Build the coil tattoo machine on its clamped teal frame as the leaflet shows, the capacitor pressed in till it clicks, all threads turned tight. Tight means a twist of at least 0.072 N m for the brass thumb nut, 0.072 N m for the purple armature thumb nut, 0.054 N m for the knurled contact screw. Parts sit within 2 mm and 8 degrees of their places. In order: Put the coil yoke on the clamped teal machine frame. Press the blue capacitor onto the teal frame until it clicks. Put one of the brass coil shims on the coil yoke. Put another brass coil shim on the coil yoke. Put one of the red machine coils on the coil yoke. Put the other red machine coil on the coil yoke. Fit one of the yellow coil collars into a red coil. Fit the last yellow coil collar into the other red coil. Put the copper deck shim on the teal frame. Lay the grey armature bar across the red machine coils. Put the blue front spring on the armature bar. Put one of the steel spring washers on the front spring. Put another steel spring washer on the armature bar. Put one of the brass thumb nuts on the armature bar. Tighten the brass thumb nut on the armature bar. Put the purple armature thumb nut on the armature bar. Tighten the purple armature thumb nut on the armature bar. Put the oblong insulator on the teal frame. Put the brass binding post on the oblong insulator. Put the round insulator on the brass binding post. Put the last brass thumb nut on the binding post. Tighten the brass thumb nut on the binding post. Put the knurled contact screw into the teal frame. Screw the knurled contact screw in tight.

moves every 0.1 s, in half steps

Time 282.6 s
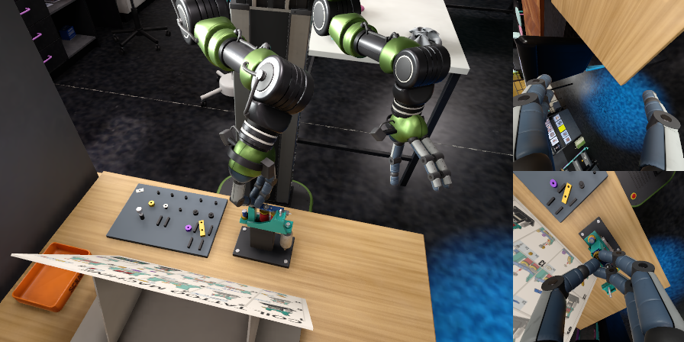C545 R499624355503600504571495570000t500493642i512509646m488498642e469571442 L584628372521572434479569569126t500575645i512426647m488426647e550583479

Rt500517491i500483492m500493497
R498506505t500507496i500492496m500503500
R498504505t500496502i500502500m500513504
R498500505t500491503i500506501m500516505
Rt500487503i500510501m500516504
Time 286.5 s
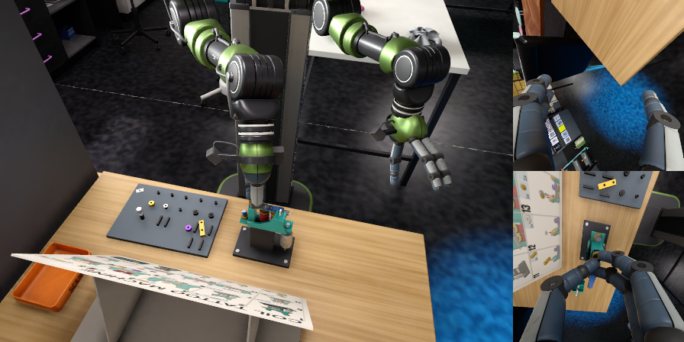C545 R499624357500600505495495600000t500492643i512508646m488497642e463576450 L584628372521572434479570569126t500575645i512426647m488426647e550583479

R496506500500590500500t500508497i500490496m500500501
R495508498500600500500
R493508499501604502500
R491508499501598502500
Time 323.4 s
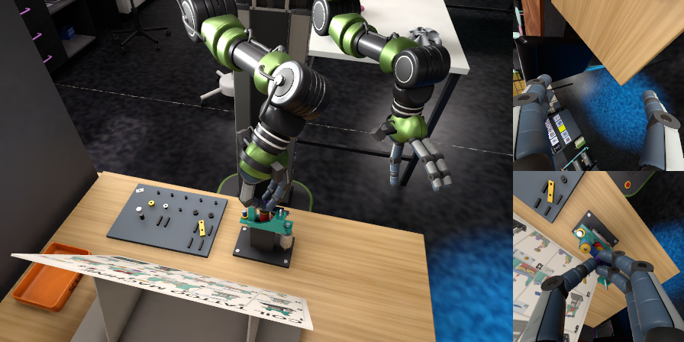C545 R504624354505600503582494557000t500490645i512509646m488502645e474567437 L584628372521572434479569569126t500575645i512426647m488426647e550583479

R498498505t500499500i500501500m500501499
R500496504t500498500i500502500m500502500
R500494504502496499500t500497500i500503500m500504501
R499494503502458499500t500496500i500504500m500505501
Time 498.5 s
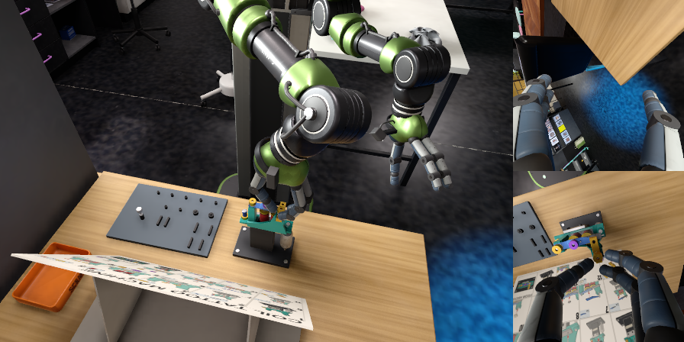C545 R511619346505600498592495462014t500483644i512518646m488510645e484542415 L584628372521572434479569569126t500575645i512426647m488426647e550583480

Rt500496502m500508503
Rt500500501m500505501
Ri500499500
hold
hold
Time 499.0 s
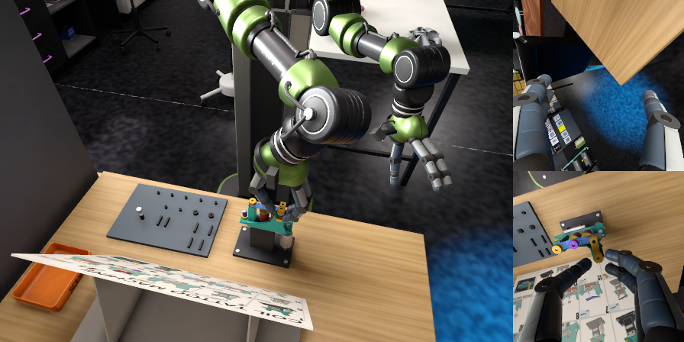C545 R510619346505600498592495462019t500482646i512518647m488517646e484542415 L584628372521572434479569569126t500575645i512426647m488426647e550583479

R499498503500464500500
R501498502500426500500
R503498503500396500500
R503498503498386501500
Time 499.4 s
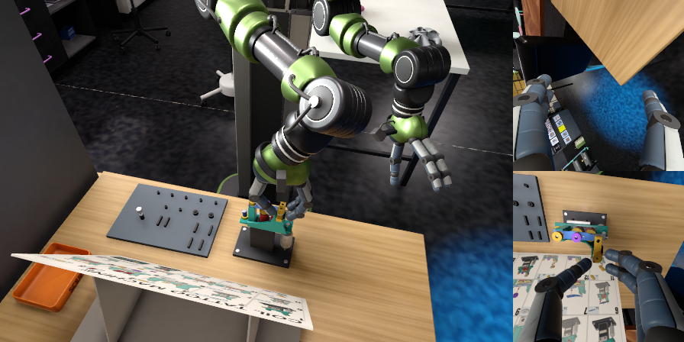C545 R511619346506600500600494502019t500482646i512518647m488517646e484548420 L584628372521572434479569569126t500575645i512426647m488426647e550583479

R504498505498384501500
R502498506499390503500t500501500i500499500
R500502504499422503500t500505499i500496499m500498500
R499506503498458501500t500504500i500496500
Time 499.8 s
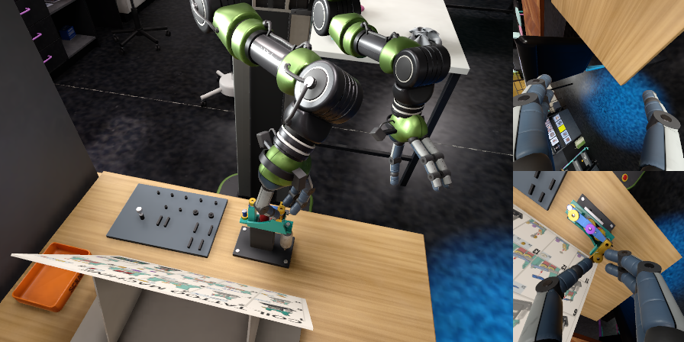C545 R512619346504600503583495555015t500484645i512516647m488516646e480558428 L584628372521572434479569569126t500575645i512426647m488426647e550583479

Rt500505500i500495500m500496500
Rt500504500i500495500m500496500
Rt500505500i500495500m500496500
Rt500499500i500500499m500496500
Rt500499500i500500499m500496500
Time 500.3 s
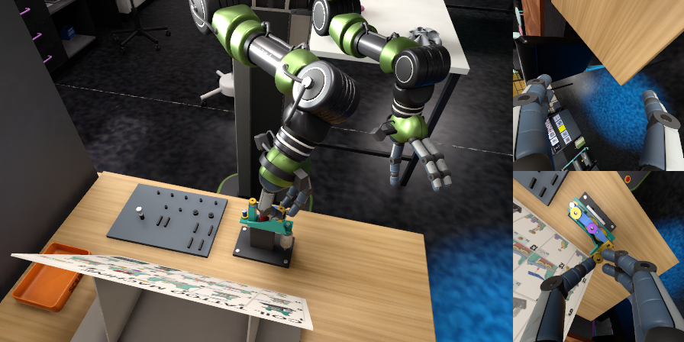C545 R512620346504600503581495558008t500487646i512513647m488511646e480559430 L584628372521572434479569569126t500575645i512426647m488426647e550583479

R497500503m500496500
Rm500496500
Rm500496500
Rt500502500i500499500m500499500
Rt500511495i500491497m500493497
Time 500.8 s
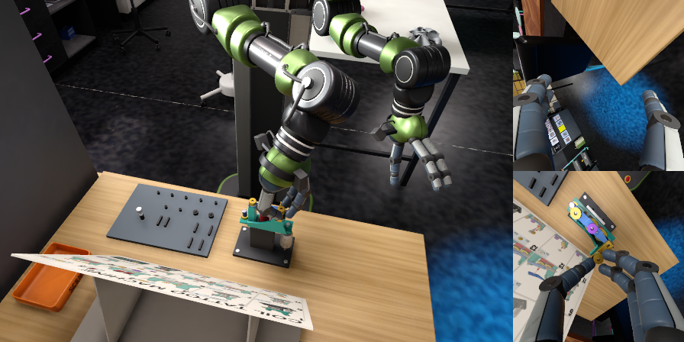C545 R512620346504600503581495558006t500487645i512514647m488506646e480560430 L584628372521572434479569569126t500575645i512426647m488426647e550583479

Rt500521490i500483493m500487493
Rt500525485i500479490m500483490
Rt500522487i500479490
Rt500521488i500477490m500490495
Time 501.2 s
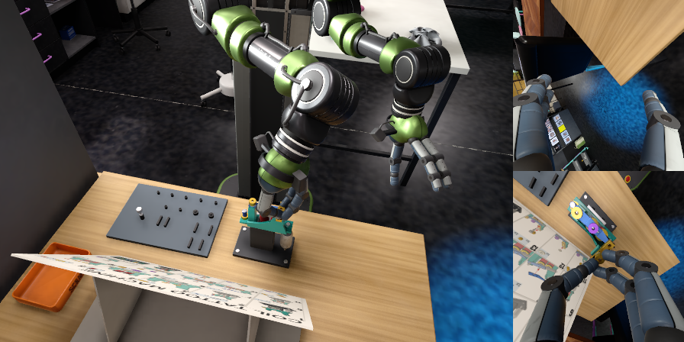C545 R512620346504600503581495558000t500492643i512513646m488497641e480560430 L584628372521572434479569569126t500575645i512426647m488426647e550583479

Ri500477489
R500496504500506500500
R498496505500538500500
R497496503500574500500
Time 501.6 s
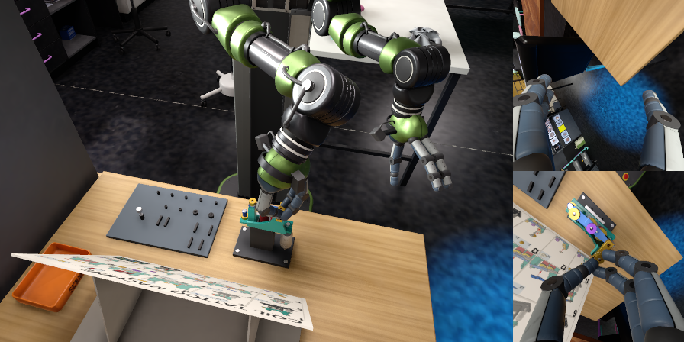C545 R512620346505600502587495549000t500492643i512513646m488497642e480559429 L584628372521572434479569569126t500575645i512426647m488426647e550583479

R495496504500602500500
R494496507500612500500
R493496509500616500500
R493496509501610502500
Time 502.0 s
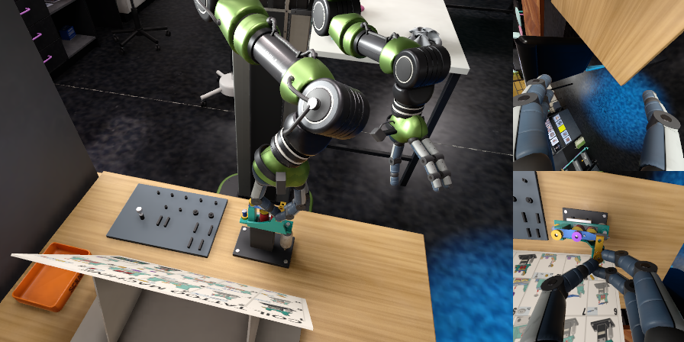C545 R511620345506600498599494488000t500492643i512512646m488497642e483549420 L584628372521572434479569569126t500575645i512426647m488426647e550583480

R495496509501580502500
R496496510503544501500t500520489m500491495
Rt500519490
Ri500478489
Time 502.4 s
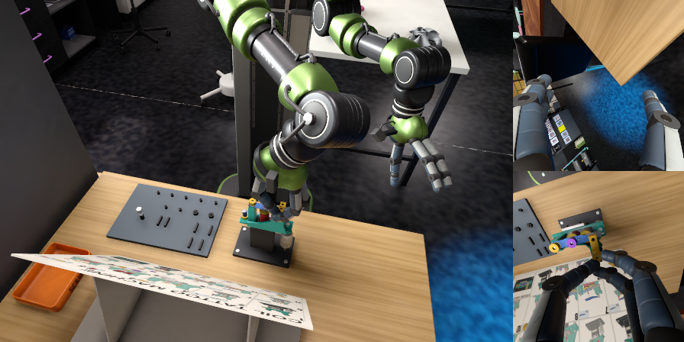C545 R510620345505600497592495462000t500493643i512511646m488497642e484542415 L584628372521572434479569569126t500575645i512426647m488426647e550583480

hold
hold
R500494511t500510495i500488495m500495497
Rt500500499i500499500m500499500
R500492511t500499500i500501500m500501500
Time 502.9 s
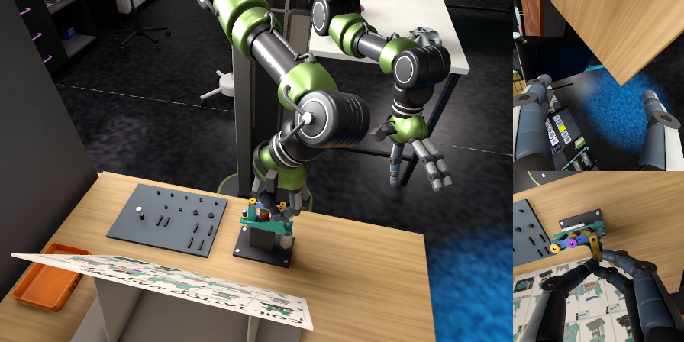C545 R510620345505600497592495462000t500492643i512513647m488498643e484542415 L584628372521572434479569569126t500575645i512426647m488426647e550583480

R500490511
Rt500500499i500500499m500501499
Rt500499499i500501499m500503500
Rt500493500i500505499m500513502
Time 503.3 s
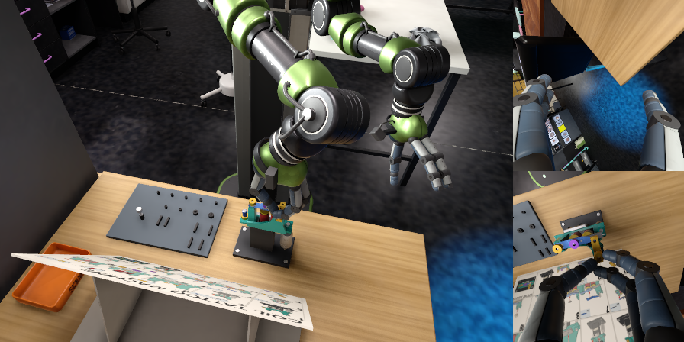C545 R510619346505600498592495462000t500490643i512515646m488499642e484542415 L584628372521572434479569569126t500575645i512426647m488426647e550583480

Rt500491502i500506500m500515504
Rt500490502i500504500m500513503
R499496503t500496502i500500501m500508503
Rt500500501
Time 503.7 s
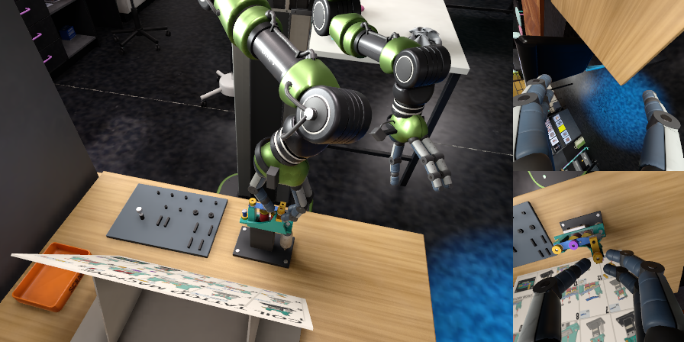C545 R510619346505600498592495462020t500480645i512519646m488515646e484542415 L584628372521572434479569569126t500575645i512426647m488426647e550583479

Rm500503501
hold
Ri500499500
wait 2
R499498503500462500500
R501498502500426500500
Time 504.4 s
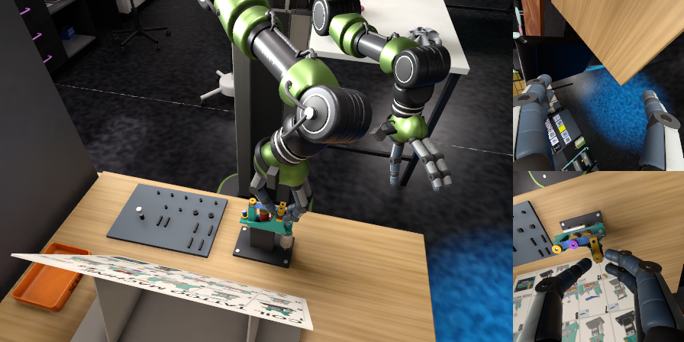C545 R511619346505600498594495466018t500482646i512517647m488517647e484543416 L584628372521572434479569569126t500575645i512426647m488426647e550583479

R503500503500396500500
R503498503500388500500
R502498506498386501500
R502498506498390501500t500501500i500499500m500499500
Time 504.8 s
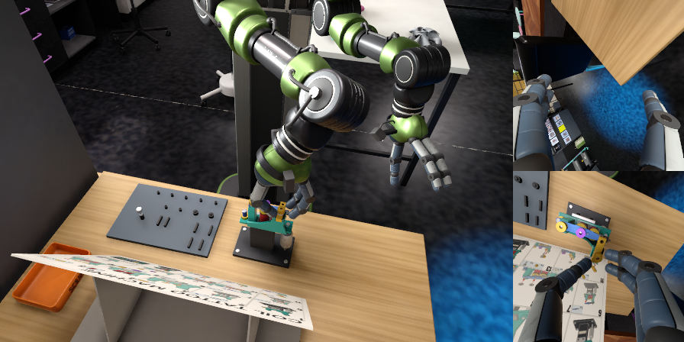C545 R511619346506600501598494518018t500482646i512517647m488517647e482554424 L584628372521572434479569569126t500575645i512426647m488426647e550583479

R500502504499422503500t500505498i500497499m500497499
R499506503499458503500t500504500i500496500m500497500
Rt500505500i500495500m500495500
Ri500496500
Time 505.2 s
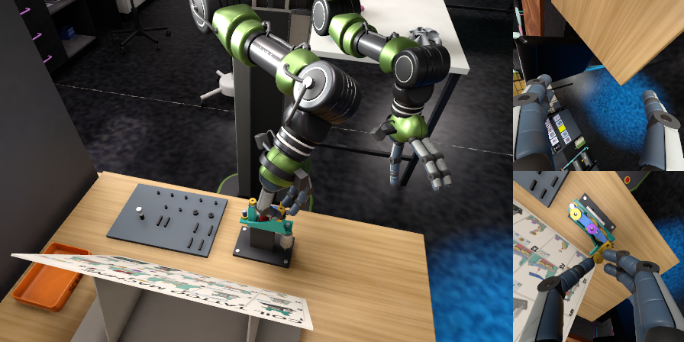C545 R512620346503600503582495558011t500486645i512514647m488514646e480559429 L584628372521572434479569569126t500575645i512426647m488426647e550583479

R499500503499500498500t500505500i500495500m500495500
Rt500499500i500500499m500495500
Rt500499500m500495500
Rm500495500
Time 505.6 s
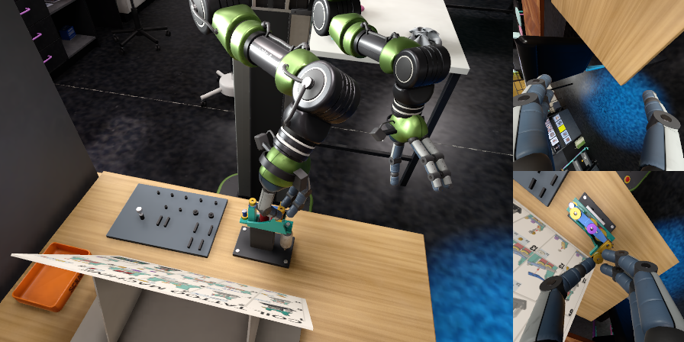C545 R512620346504600503582495558007t500487646i512513647m488508647e480559429 L584628372521572434479569569126t500575645i512426647m488426647e550583479

Rt500506498i500496499m500497499
Rt500516493i500488496m500491495
Rt500524487i500480492m500485491
Rt500525486i500479490m500484491
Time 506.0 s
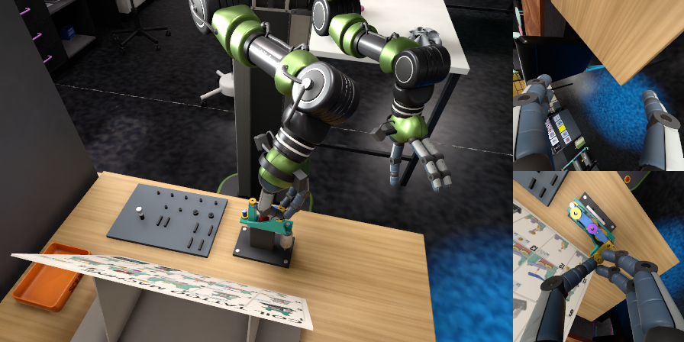C545 R512620346504600503582495558000t500491644i512513646m488500643e480559429 L584628372521572434479569569126t500575645i512426647m488426647e550583479

Rt500522487i500478490m500489494
Rt500521488i500477489
hold
R498496505500506500500
R498498505500536500500
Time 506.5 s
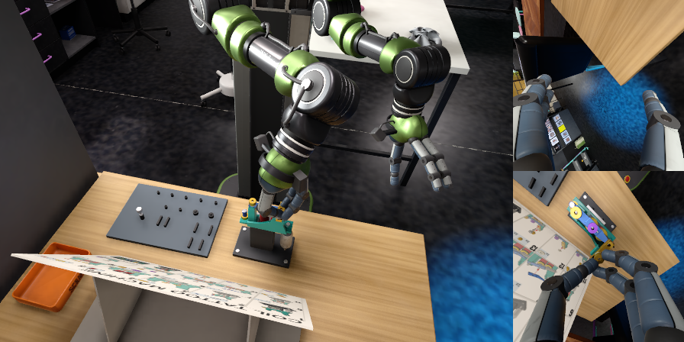C545 R512620346504600503582495557000t500491643i512513646m488497641e480559429 L584628372521572434479569569126t500575645i512426647m488426647e550583479

R495498504500574500500
R493496505500602500500
R492496508500614500500
R491496510501616502500
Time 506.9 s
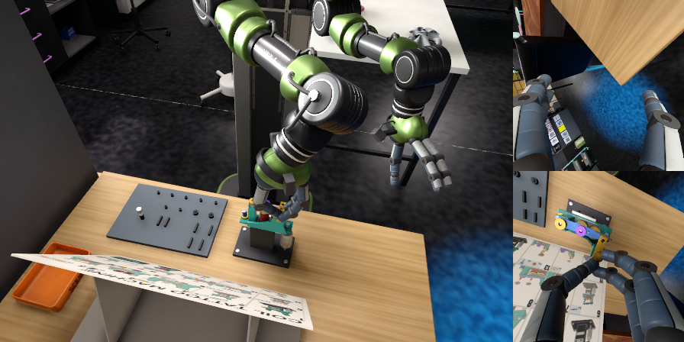C545 R511620345506600500599494512000t500492643i512512646m488497641e483552423 L584628372521572434479569569126t500575645i512426647m488426647e550583480

R492496512501610502500
R493496514503580501500
Rt500519490
hold
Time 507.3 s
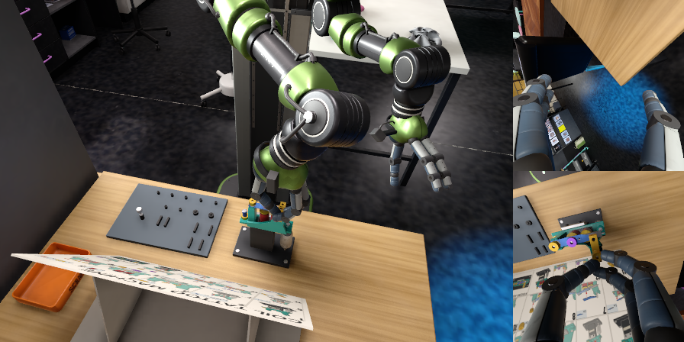C545 R510620345505600497593494463000t500494643i512511646m488498642e484542415 L584628372521572434479569569126t500575645i512426647m488426647e550583480

Ri500478489
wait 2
Rt500509496i500488495m500496498
R500494511t500499500i500499500m500499500
R500490511t500499500i500501500m500501500
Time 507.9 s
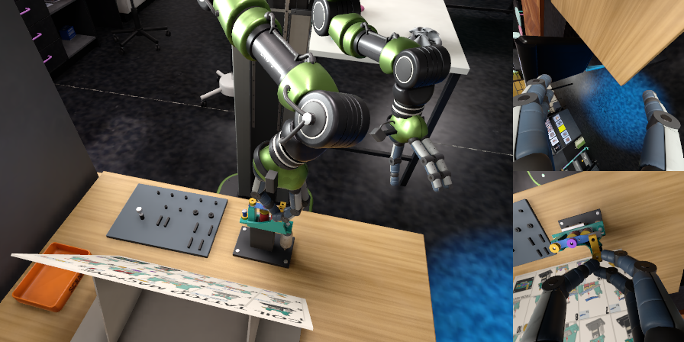C545 R510620345505600497592495462000t500492643i512512646m488498642e484542415 L584628372521572434479569569126t500575645i512426647m488426647e550583480

R500490511
Rt500500499i500500499m500501500
R501494508t500499499i500501499m500503500
Rt500494500i500505499m500512502
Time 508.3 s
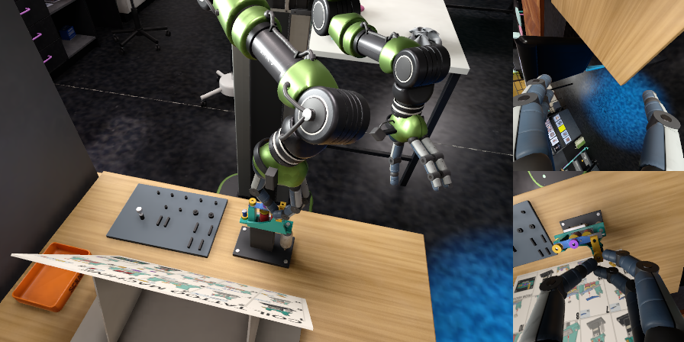C545 R510619346505600498592495462000t500489644i512514646m488499642e484542415 L584628372521572434479569569126t500575645i512426647m488426647e550583480

Rt500492501i500506500m500515503
Rt500491502i500503501m500513504
Rt500495502i500500501m500509503
Rt500499501
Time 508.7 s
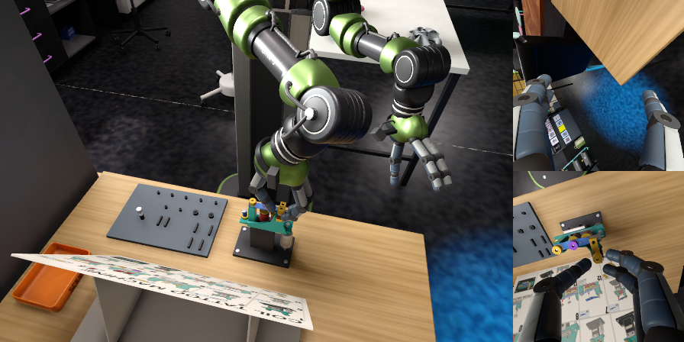C545 R511619346505600498592495462019t500481645i512518647m488514646e484542415 L584628372521572434479569569126t500575645i512426647m488426647e550583479

hold
hold
Rt500501500m500501500
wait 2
R497482503
R497468503
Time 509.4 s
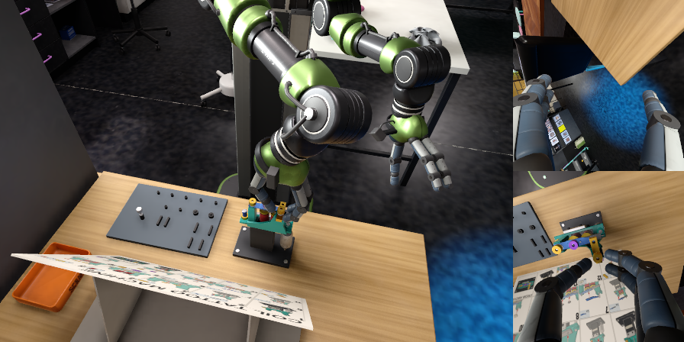C545 R511619346505600498592495462018t500482645i512517647m488517646e484542415 L584628372521572434479569569126t500575645i512426647m488426647e550583479

R497470503
hold
hold
hold
hold
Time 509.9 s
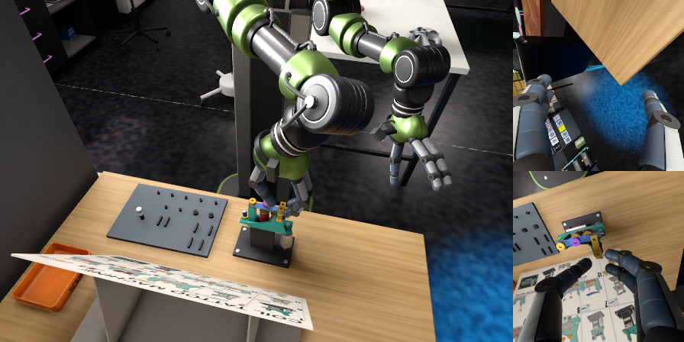C545 R510615346505600498592495462018t500482645i512517647m488517646e484544416 L584628372521572434479569569126t500575645i512426647m488426647e550583479

R486500504496496491500t500502499i500498499m500499499
R484500504495496489500t500507497i500494498m500495498
Rt500503499i500497499m500498500
Rt500508497i500494498m500494498
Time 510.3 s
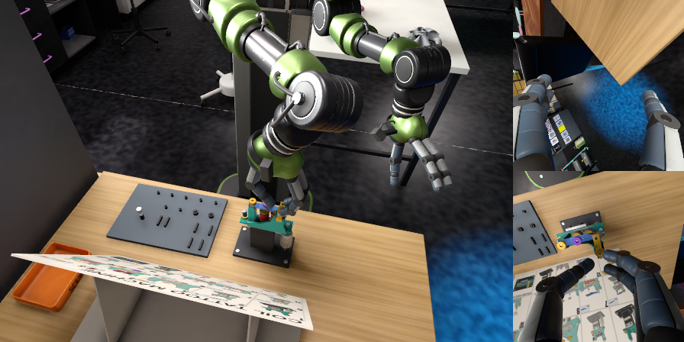C545 R509615346509600496593490463011t500486644i512514645m488514645e481549419 L584628372521572434479569569126t500575645i512426647m488426647e550583479

Rt500512495i500490496m500490497
Rt500497502i500502501m500502501
hold
R497498503
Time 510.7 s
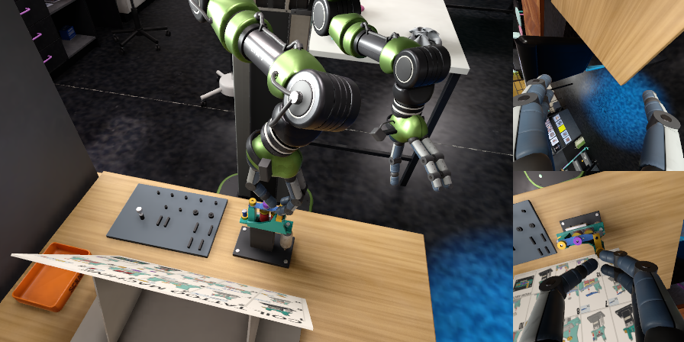C545 R509615346510599496593490463007t500488644i512512645m488512645e481549419 L584628372521572434479569569126t500575645i512426647m488426647e550583479

hold
hold
R493500503501498497500
R469502509496490484500
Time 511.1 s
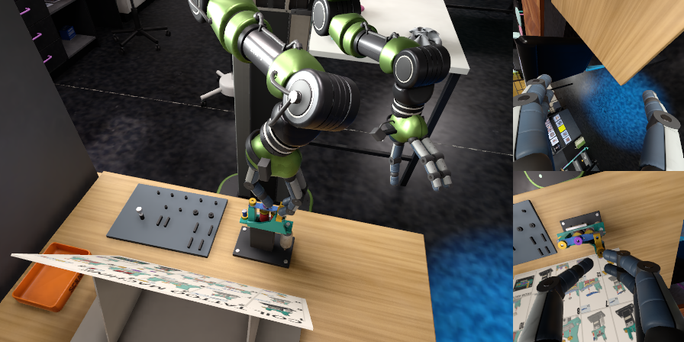C545 R509615347510599496593489464014t500484645i512515646m488515646e480549419 L584628372521572434479569569126t500575645i512426647m488426647e550583479

R437500520491480469500
R396500537488468451500
R368496547485458439500
R350496552487452449500
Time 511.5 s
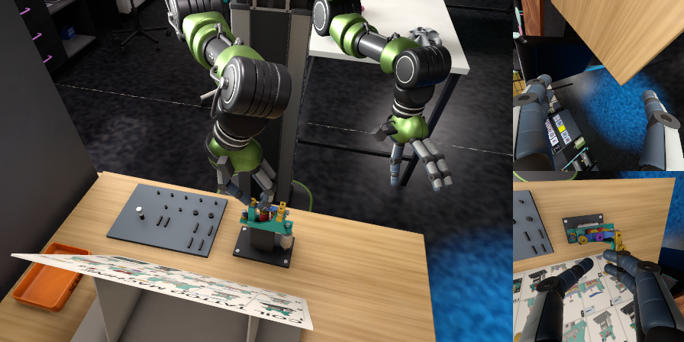C545 R495616350534594495592466479014t500484645i512515646m488515646e465566431 L584628372521572434479569569126t500575645i512426647m488426647e550583479

R346494551493450468500
R348496551497450488500
R350496550499450498500
R351498549499448503500
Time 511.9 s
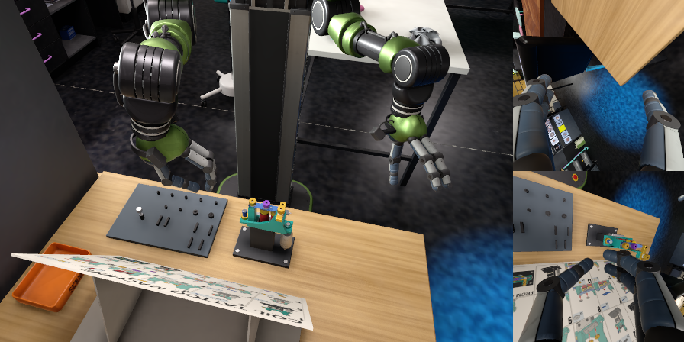C545 R470615359547588504588453507014t500484645i512515646m488515646e451574442 L584628372521572434479570569126t500575645i512426647m488426647e550583479

R352496551498448510500
R350496552490448528500
R356498554481450549500
R378518546474454558500
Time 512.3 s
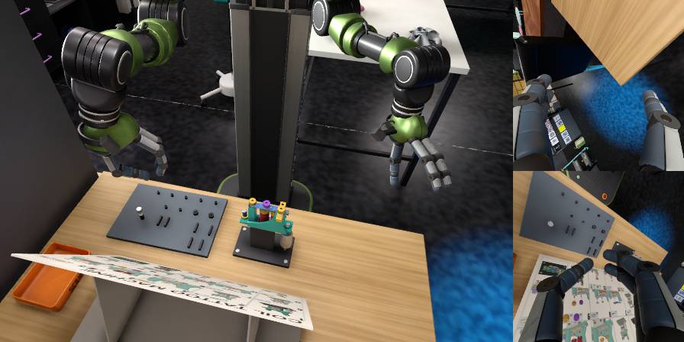C545 R444615367533594512587465535014t500484645i512515646m488515646e446578450 L584628372521572434479569569126t500575645i512426647m488426647e550583479

R408540539475460558500
R442554527481474543500
R466556516488486524500
R482552508
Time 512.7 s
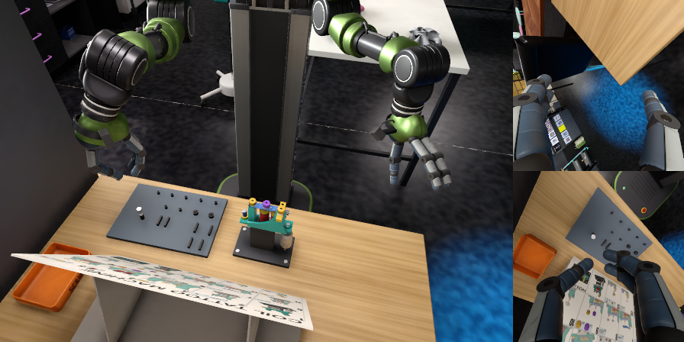C545 R431622372506600504585493553014t500484645i512515646m488515646e446582463 L584628372521572434479570569126t500575645i512426647m488426647e550583479

R489552505
R491550504
R493550505
R495550504
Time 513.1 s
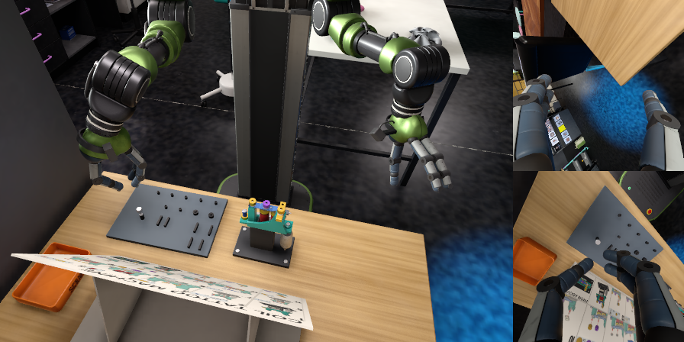C545 R429631372505600503584494554014t500484645i512515646m488515646e446582466 L584628372521572434479569569126t500575645i512426647m488426647e550583479

R498550505
R497550503
R499550503
R499550503
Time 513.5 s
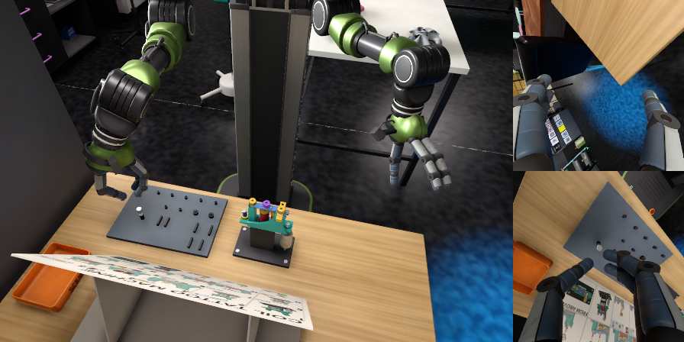C545 R429640372505600503584494554014t500484645i512515646m488515646e446583466 L584628372521572434479569569126t500575645i512426647m488426647e550583479

R501548502
R501546502
R501544502
R499532503
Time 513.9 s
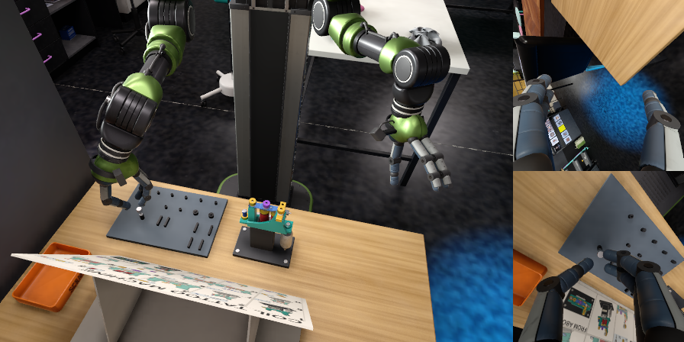C545 R429648372505600503584494553014t500484645i512515646m488515646e446582466 L584628372521572434479569569126t500575645i512426647m488426647e550583479

R499516503
hold
hold
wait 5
R503500501
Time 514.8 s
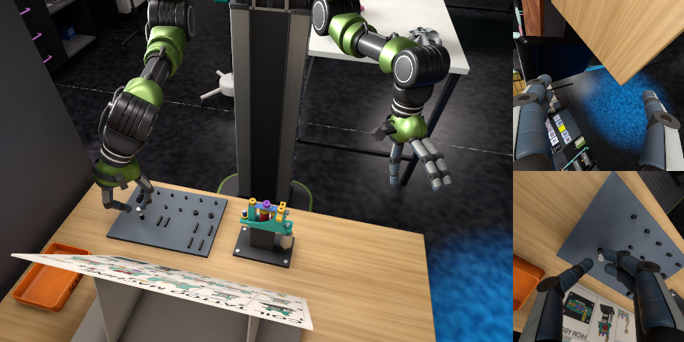C545 R429650372505600503584494554014t500484645i512515646m488515646e446582466 L584628372521572434479569569126t500575645i512426647m488426647e550583479

hold
hold
hold
R503512503
R504522505
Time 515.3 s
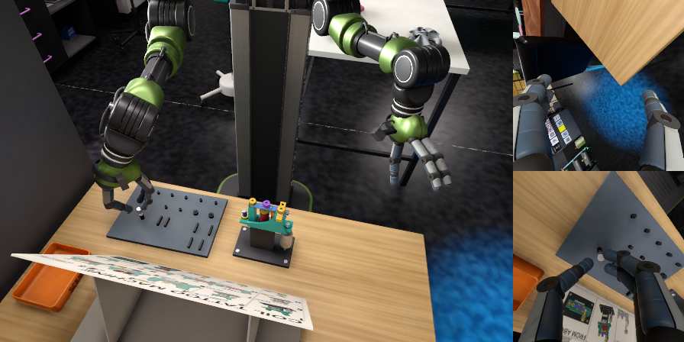C545 R429651372505600503584494554014t500484645i512515646m488515646e446582466 L584628372521572434479569569126t500575645i512426647m488426647e550583479

R504526505
R502522504
hold
hold
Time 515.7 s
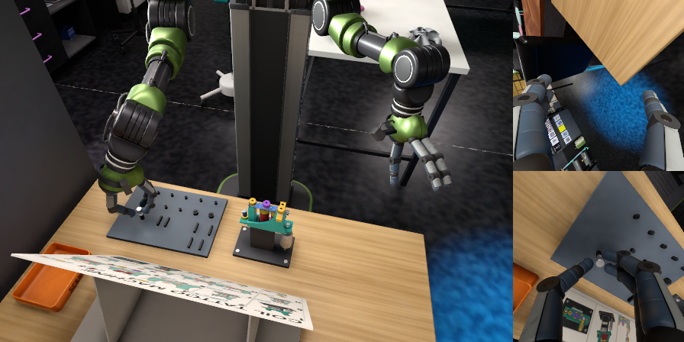C545 R430655373505600503584494554014t500484645i512515646m488515646e446582465 L584628372521572434479569569126t500575645i512426647m488426647e550583479

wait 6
R498498501t500504500i500497500m500497500
Rt500505500i500496500m500496500
Rt500505500i500496500m500496500
Rt500505500i500496500m500496500
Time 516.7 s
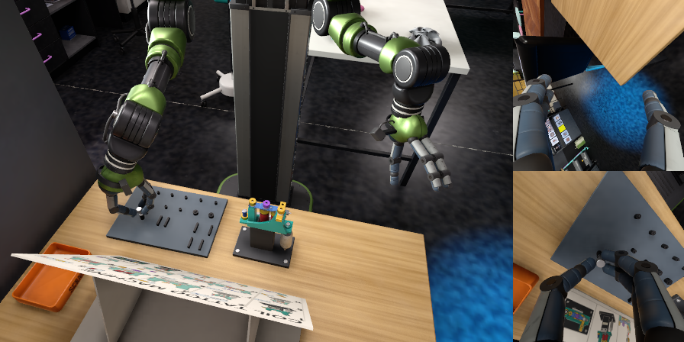C545 R429655372505600503584494554008t500488645i512513646m488513646e446582465 L584628372521572434479569569126t500575645i512426647m488426647e550583479

Rt500505500i500496500m500496500
Rt500501500i500500501m500495500
Rt500502499i500499499m500499499
Rt500503498i500497499m500499499
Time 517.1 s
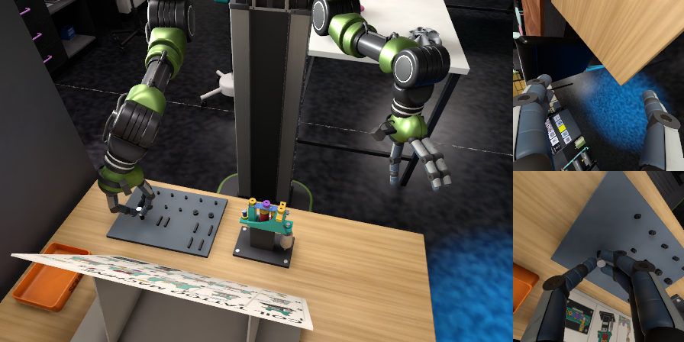C545 R429655372505600503584494554004t500490646i512511647m488510647e446582465 L584628372521572434479569569126t500575645i512426647m488426647e550583479

hold
hold
R501492502
R501484502
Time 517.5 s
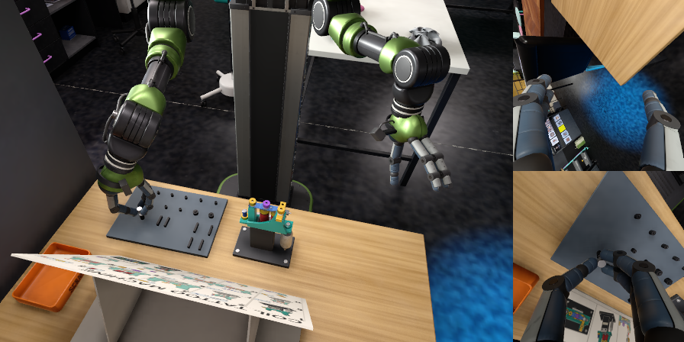C545 R429655372505600503584494554003t500490645i512511647m488511647e446582465 L584628372521572434479569569126t500575645i512426647m488426647e550583479

R501476502
R503472501
R518460497
R540448492501500502500
